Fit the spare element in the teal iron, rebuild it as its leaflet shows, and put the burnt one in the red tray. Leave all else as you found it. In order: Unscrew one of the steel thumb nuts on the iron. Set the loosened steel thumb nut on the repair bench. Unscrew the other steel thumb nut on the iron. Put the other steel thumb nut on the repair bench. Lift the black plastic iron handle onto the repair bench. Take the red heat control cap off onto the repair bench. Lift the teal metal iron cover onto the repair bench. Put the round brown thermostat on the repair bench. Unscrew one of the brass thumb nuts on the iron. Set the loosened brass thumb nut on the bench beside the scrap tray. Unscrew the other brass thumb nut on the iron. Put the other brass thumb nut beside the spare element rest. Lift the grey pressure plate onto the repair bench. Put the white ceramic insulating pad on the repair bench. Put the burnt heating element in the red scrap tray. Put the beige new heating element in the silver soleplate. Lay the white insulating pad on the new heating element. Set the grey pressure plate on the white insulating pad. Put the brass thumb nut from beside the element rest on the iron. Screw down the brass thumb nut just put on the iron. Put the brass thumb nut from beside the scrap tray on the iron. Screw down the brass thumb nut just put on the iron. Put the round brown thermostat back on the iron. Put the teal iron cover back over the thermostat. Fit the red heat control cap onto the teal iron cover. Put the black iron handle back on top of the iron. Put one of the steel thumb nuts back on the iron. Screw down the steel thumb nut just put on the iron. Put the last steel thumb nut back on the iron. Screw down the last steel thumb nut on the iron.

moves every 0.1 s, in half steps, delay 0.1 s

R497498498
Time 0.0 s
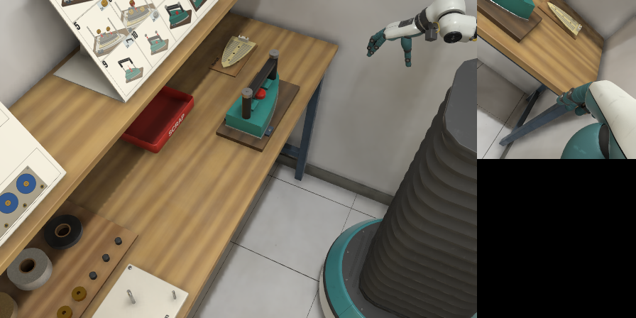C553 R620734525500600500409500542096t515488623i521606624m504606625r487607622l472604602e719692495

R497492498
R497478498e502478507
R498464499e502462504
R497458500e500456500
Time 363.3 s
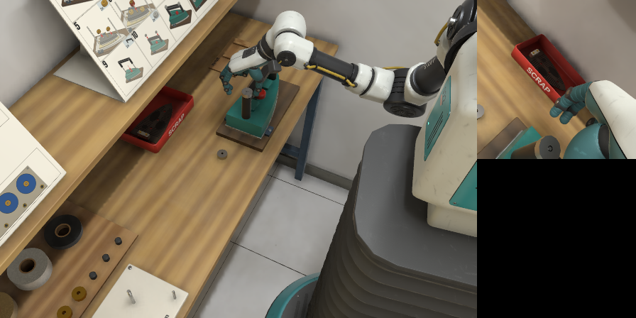C553 R509721474500600500402500517056t515511624i524582625m506582625r490540566l479539559e606695446

R501500498
hold
hold
R504496498t500506500i500494500m501494500
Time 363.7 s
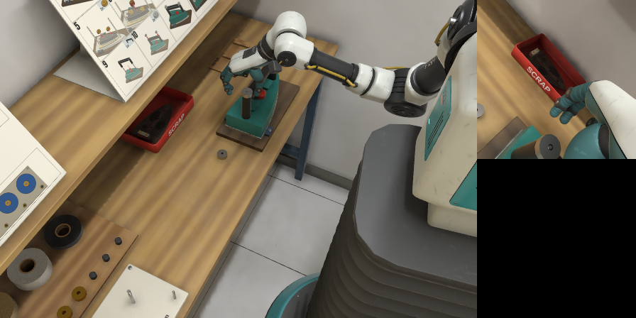C553 R509722474500600500402500517056t515511624i524582625m506582625r490540566l479539559e606695446

R507498498t500512500i500488500m501488500
R508498496t500512500i500488500m500488500
R508498496t500511500i500488500m500488500
R505496496t501500500i500500499m500501500
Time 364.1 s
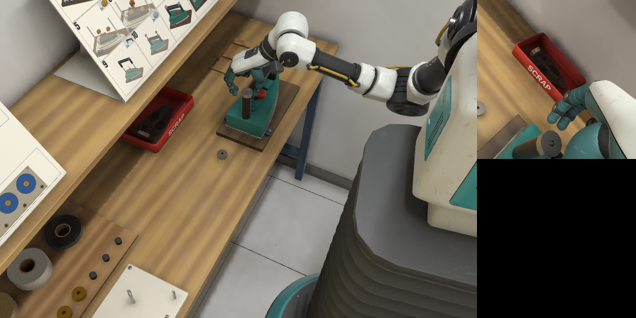C553 R511722474500600500402500517033t514521625i524569626m506569625r490540566l479539559e608695447

R504498498t501504499i500500499m500501499r500500499l500500499
R504498498t501509497i499499499m500500498r500500497l501500497
R504498498t501518495i499490498m499490497
R502498497500502500500t501516496r500500497l501501497
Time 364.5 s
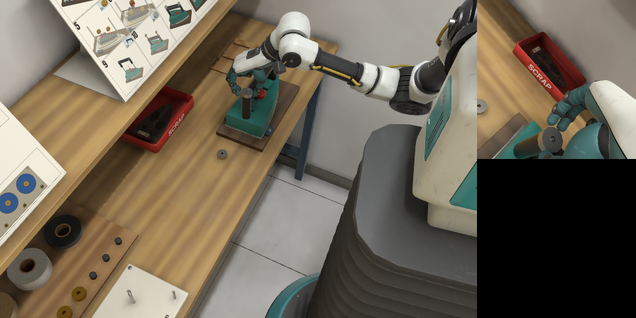C553 R512722474500600500402500517025t515527623i523566624m506567623r490540563l479539557e609695447

R500496497500504500500i500493499r500500497l501500497
R497496498500506500500m500496499
R498496499500514500500t501513497i499493499m500495499r500500497l500500498
R498496499500540500500t501514496r500500497l500500498
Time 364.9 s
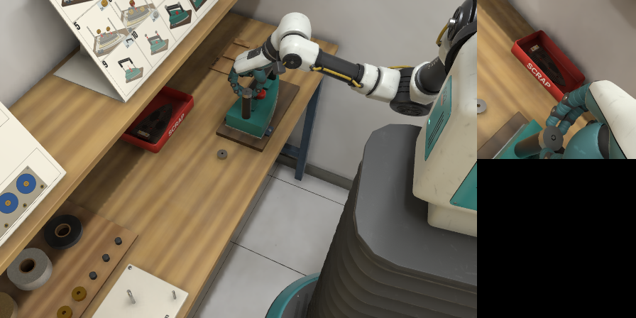C553 R512722474500600500403500522023t515527623i524565625m506565624r490540560l479539554e609695446

R498498499501568498500t501515496i499493498m500494499
R498498499501586498500i499492498r500501498l500501498
R498498499501590498500
R498498499501592498500
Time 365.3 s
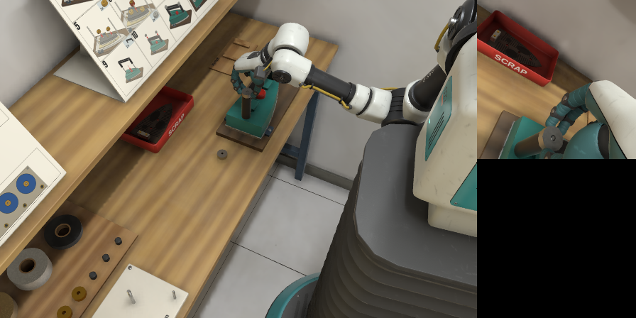C553 R512722474500600499426500567022t514527623i524564625m506564624r490541558l479540552e600701430

R500498500501586498500t503516496r499501499l500501499
R501498498503556500500
R501498498503524500500
Rr500501499l500501500
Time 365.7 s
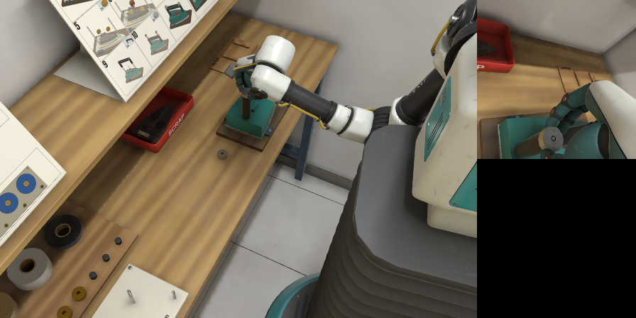C553 R512722474499600501459499591022t515527624i524564625m506564624r490541557l478541551e591702420

hold
hold
Rt501508498i499497499m500497499
R500498500498490499500t499500500i500499500m500500501r500499500l500499500
R500498500498456499500t500498500i500502500m500502500
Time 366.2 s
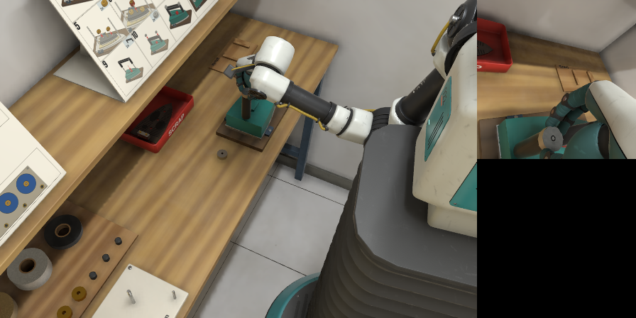C553 R512722474500600501458499591023t515527624i524564625m506564624r490542556l478542551e591702421

R501498498500418500500t500496500i500504500m500504500
R501498498502396501500t500497500i500505500m500505500
R500496497500390500500i500505500m500505500r500500501
R498494496499390502500i500504500r500500503l501498502
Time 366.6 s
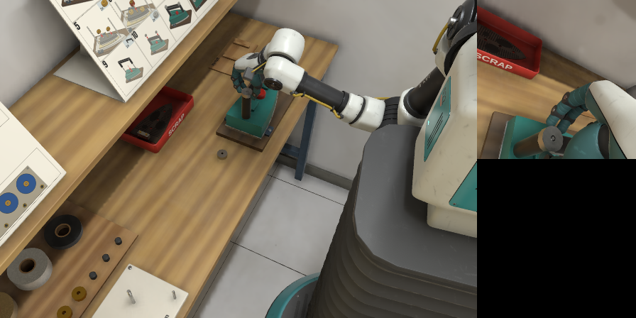C553 R512722475501600501417500556031t515523624i524568625m506569625r490541556l478541551e604700436

R499494494499390502500m500502500r500499503l501499505
R499496494497392500500m500502500r500499506l501499504
R499496494497390500500i500501500
R500496497497390500500t500499500l500500503
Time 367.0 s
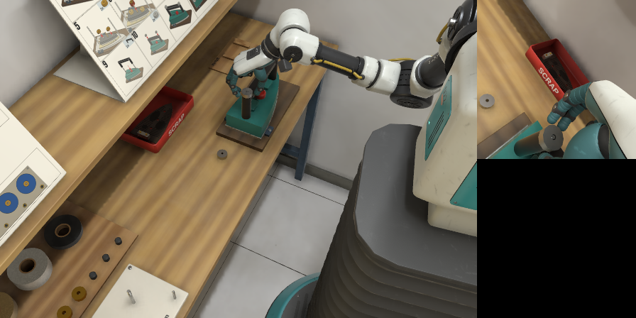C553 R512722474501600501401501485035t515522624i524572625m506572625r490540561l479540555e608689456

R500494497499396502500r500500502l500500503
R498494496498432503500r500500502
R498494496499470502500r500500502l500500502
Rr500500502
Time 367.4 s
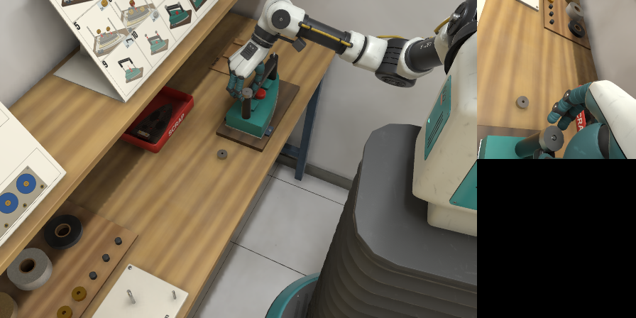C553 R512722474500600501425500434036t515521624i524572625m506572625r490540564l478539558e600685461

hold
hold
Rt500504500i500496500m500491500
R501496498500502500500
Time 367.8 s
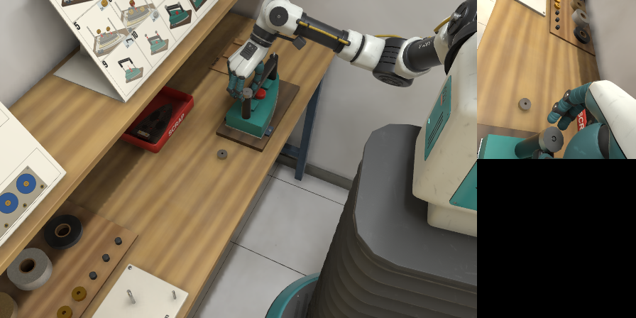C553 R512722474500600501426500433036t515521624i524572625m506572625r490540566l478539559e600685461

R501496498500504500500i500496500m500496500
R500496497500506500500t500503500i500496500m500497500
R500498497500508500500t500503500i500496500m500501500
R500498497500516500500i500496500
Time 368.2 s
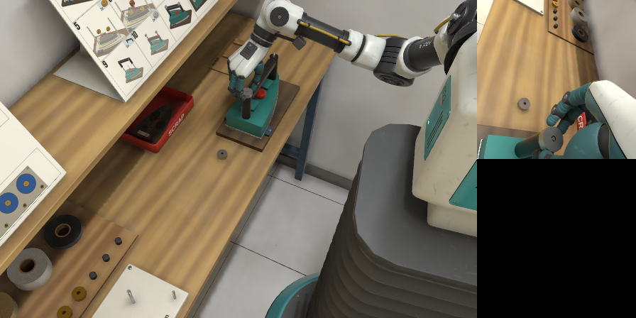C553 R512722474500600500424500435026t515525624i524567625m506565625r490540566l478539559e601685461

R501498498500548500500i500501500m500499500
R501498498500582500500t501506499i499499500m500496499r500501498l501500498
R502498497500600500500t502507498i499498499r500500497
R500496497502604501500t502508498i499496499m500495498l501501497
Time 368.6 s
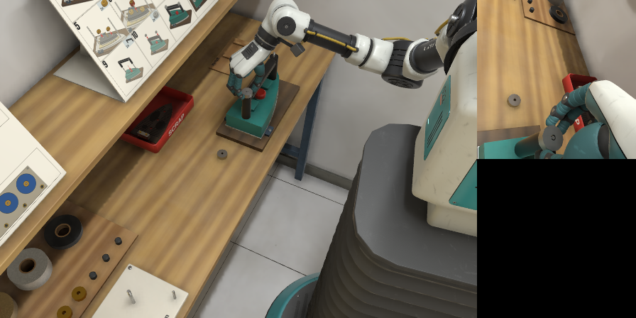C553 R512722474501600500405501469024t514527624i523566625m506566625r490540565l479539558e609688457

R500496497502604501500t502509498i500495499m500494498r500500497
R498496499502608501500t501510497i500494498m500493497r500500497l500500498
R498496499502608501500t501512497i499494498m500493497r500500497l500500498
R498496499503606500500t501514496i499494498m499492497r500500497l500500498
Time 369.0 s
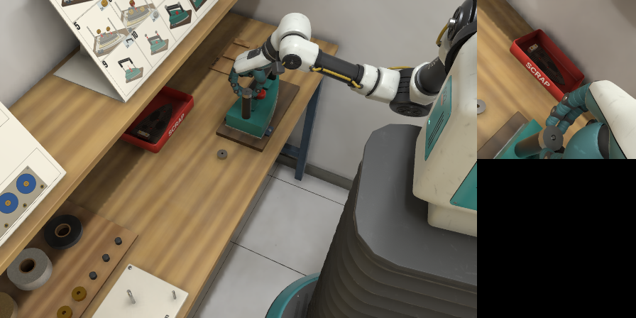C553 R512722474500600499408500539023t515527624i524565625m507565625r490540561l479540555e605699437

R498496499501606498500l500501498
R500496497501600498500t502515496i499493498m499492497r500501497l500501498
R500496497501566498500l500501498
R498496499501528498500
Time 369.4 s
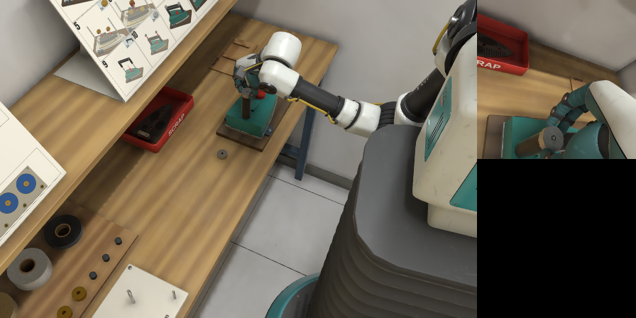C553 R512722474499600499454500589022t514528624i524564625m506565625r490541558l478541553e592702421

R500494500501506498500m500491497r499501499l500501498
Rt502514497i499495499m500493498
Rt502516496i499494499m500492497r500501499
Rt501508498i499497499m500496498
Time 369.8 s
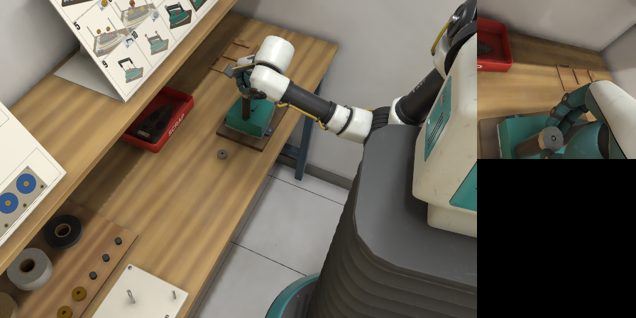C553 R512722474500600500459500591022t515527624i524564625m506564625r490542557l478542551e591702420

R501496498500498500500t500500499i500500499m500500499r500499500l500500501
R501496498500472500500t500498500i500502500m500502500r500499501
R501496498500428500500t500496500i500504500m500504500
R501496498500396500500i500505500m500505500
R501496498500386500500
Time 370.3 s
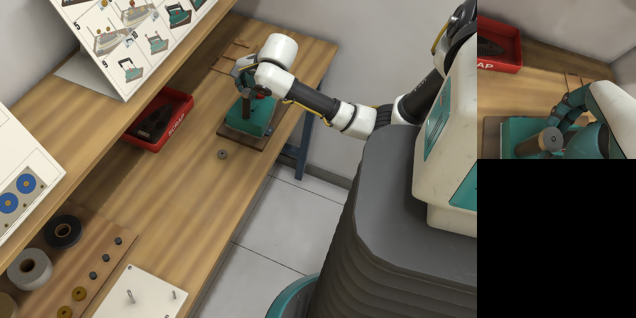C553 R512722474500600500441500581027t515524624i524566625m506566625r490541557l478542552e595702425

R501496496500396500500m500504500r500500502l500500501
R499496494499434502500t500499500i500502500l501497503
Ri500502501r500499506l500498503
Rl501498505
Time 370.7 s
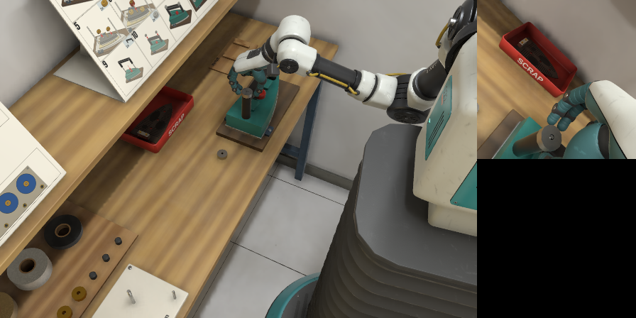C553 R512722475500600500403500526034t515522624i524570625m506572625r490541559l478540554e608696444

Rr500500503
R501498498r500500502l501499504
Rr500500502l500500502
Rt500504501i500495500m500496501r500500503l500500502
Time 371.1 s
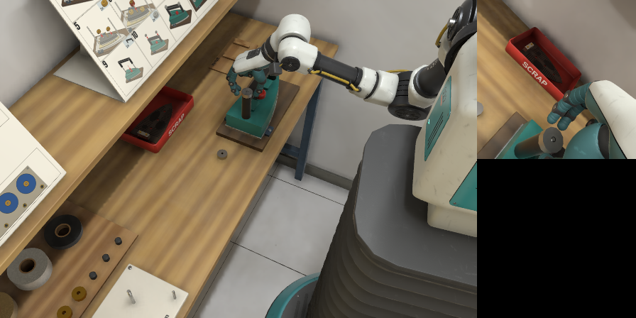C553 R512722474500600500403500526035t515522624i524572625m506572625r490540564l479539558e608696445

hold
R500498497500502500500i500495500m500495500
R500496497500504500500t500506500i500495500m500494500
R500496497500506500500t501504499i500498500m500498499
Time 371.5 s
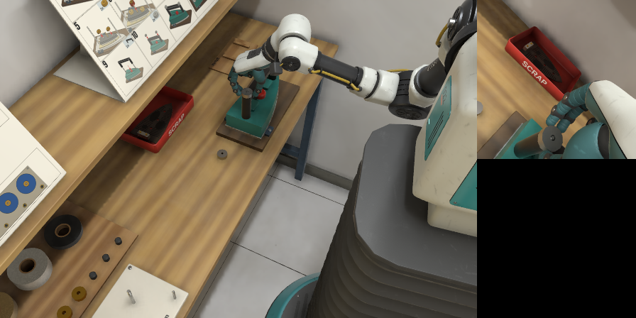C553 R512722474500600500404500526027t515525625i524567626m506567626r490540566l479539560e608696445

R500496497502508501500t501510498i499496499m500497499r500500498l500500498
R500498497502518501500t502514496i499494498m500495497r500500497l501500497
R498498499500552500500t502515496i499493498m500494498
R498498499500586500500t502513497m500494498r500500497l501501497
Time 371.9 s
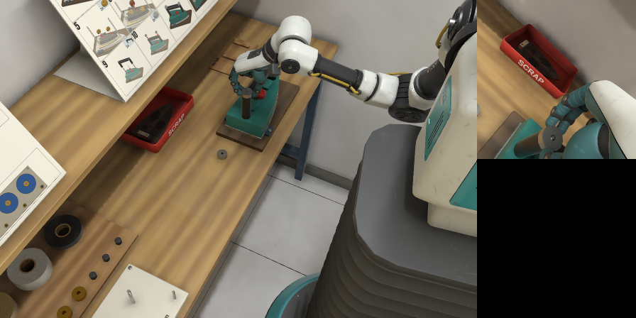C553 R512722474499600500407499536023t515528624i524565625m506566625r490540564l479539558e606699439

R498496499501608498500t501514496i499493498m500494498r500500497
R498496499501612498500t502515496i499492498m500493498l500500498
R498496499501580498500t502517495m499492497r500500497l500500498
R498496499503536500500t504518495i498492498l500500498
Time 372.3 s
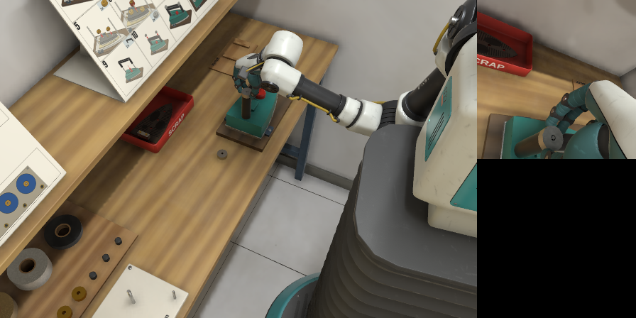C553 R512722474499600499452500588022t513528624i524564625m507566625r490540561l479540555e592702421

Rm499491497r500500497l500501498
Rt506518495r500501497l500501498
hold
Rt503510498i499496499m500496499r500501500
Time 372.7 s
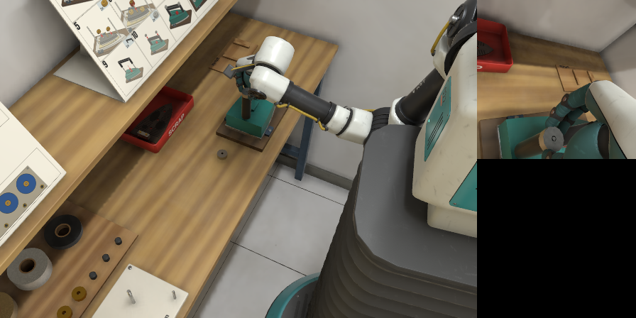C553 R512722474499600500459499591022t513528624i524564625m506565625r491540558l479541553e591702420

Rt500501500i500499500m500499500r500499501l500499501
Rt499498500i500502500m500502500
Rt500496500i500504500m500504500r500499501
Rt501492500i500510500m500510500r500500502l500500502
Rt502491500i500510500r500500503
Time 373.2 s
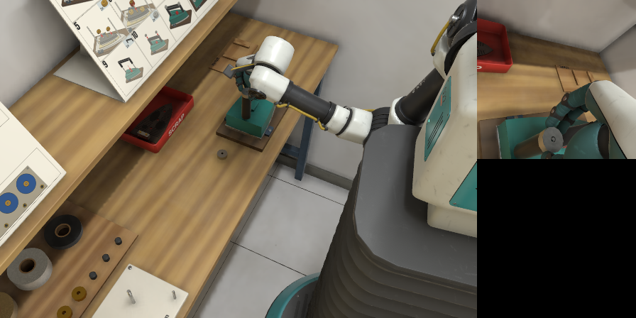C553 R512722474500600501459499591028t512524625i524567625m506568625r491540559l478540553e591702420

Rt502495500r500499503
Rr500500502l500500502
Rr500500502
Rr500500502
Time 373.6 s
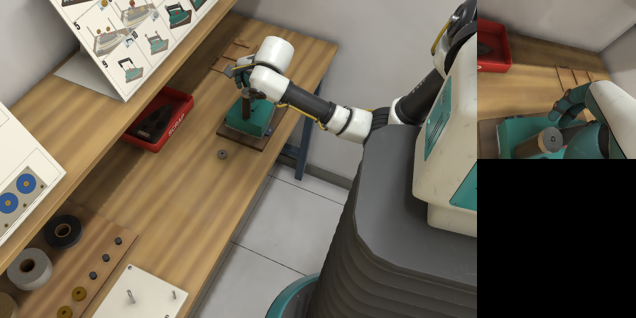C553 R512722474500600501459499591043t514518625i524576625m506576626r491539562l478540556e590702420

R501490498l500500502
R501472498r499501503l501499503
R496462495500492500500l501499503
R487470490500476500500
R477494480500456497500
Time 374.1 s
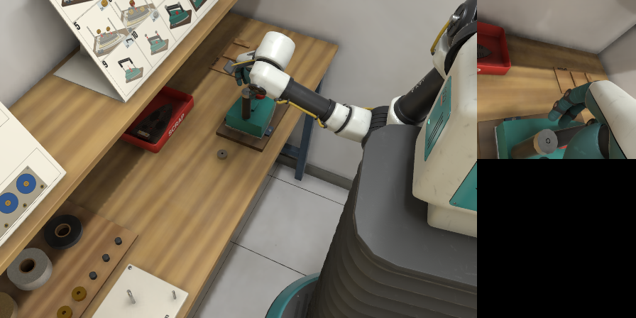C553 R512717474500600500456499590043t514518625i524576625m506576626r490540565l479539559e589702421

R464518468500440497500
R458542453500430497500
R458562446498426499500
R464578442498426499500
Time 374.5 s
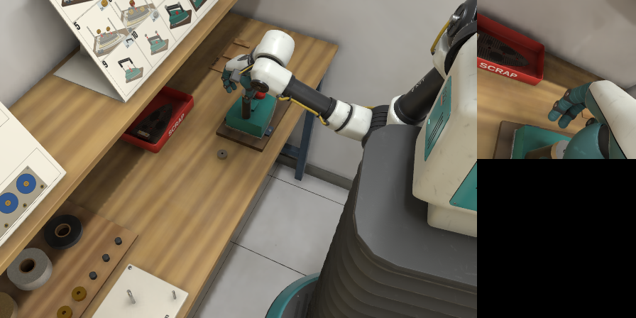C553 R505723467502600501423501564043t514518625i524576625m506576626r490540566l479539559e591702420

R470586444497430500500
R474590448499434502500
R478592453499436504500
R482584458499444504500
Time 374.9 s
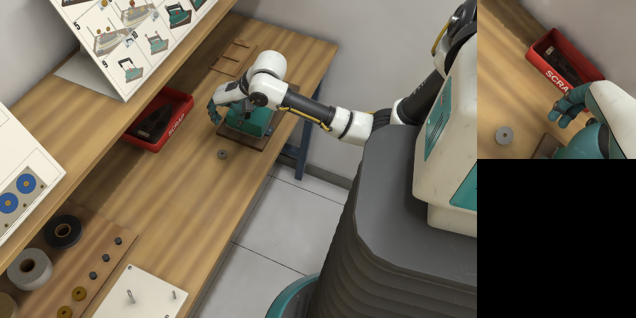C553 R499738458503600501404502527043t514518625i524576625m506576626r490540566l479539559e592702419

R487568468498456503500
R490544477498470503500
R496520489
R499504494500496503500
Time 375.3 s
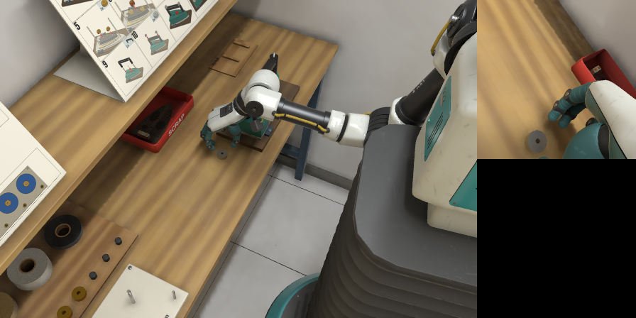C553 R496752452501600500400501495043t514518625i524576625m506576626r490540566l479539559e591702420

hold
R502498497500500500500
R501498498
R501514498
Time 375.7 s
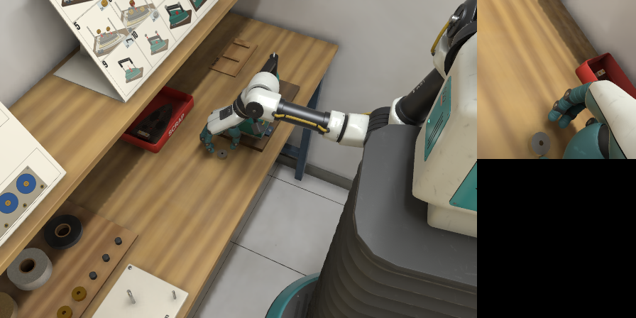C553 R496753451500600500400500493043t514518625i524576625m506576626r490540566l479539559e591702420

R500530497
R500536497
R500530497
R501516498
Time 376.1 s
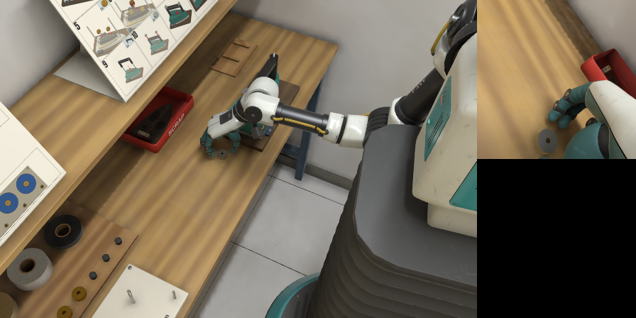C553 R495759451500600500400500493043t514518625i524576625m506576626r490540566l479539559e590702420

R501504498
hold
R501498498
hold
Rt501512500i500489500m500489500
Ri500488500m500488500
